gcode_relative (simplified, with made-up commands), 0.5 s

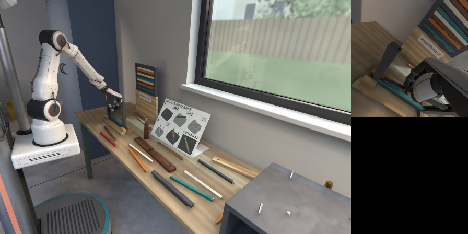R 509 346 892, -3 -5 -100, 98 17 -4, 0, tips 22 60 174, 33 76 177, 9 80 178, -14 59 84, -31 58 76. Base. Camera 108 -1155 1461, 51 77 -38, 84 -54 5

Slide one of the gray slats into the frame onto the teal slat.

G91 G1 X-0.6 Y0.8 Z2.7
M100 (thumb) -0.1 2.0 -1.1
M100 (middle) -0.2 -1.0 -0.3
M100 (ring) -0.3 1.1 -3.5
M100 (little) -0.9 1.1 -3.3
M100 (base) 0.5 0.0 0.0
